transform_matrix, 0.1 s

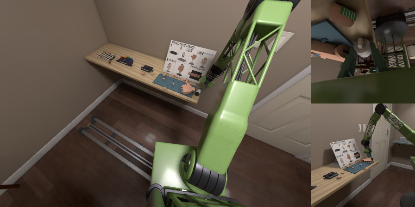R 676 -103 18, -39 42 -82, -48 -85 -21, 36. Base. Camera 12 203 725, 57 7 -82, 12 -99 0
matrix: 0.789 -0.477 -0.387 0.676 -0.310 -0.853 0.421 -0.103 -0.531 -0.212 -0.820 0.018; gripper: 0.036
base: 0.000 0.000 0.000

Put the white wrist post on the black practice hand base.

matrix: 0.789 -0.477 -0.387 0.676 -0.310 -0.853 0.421 -0.103 -0.531 -0.212 -0.820 0.025; gripper: 0.000
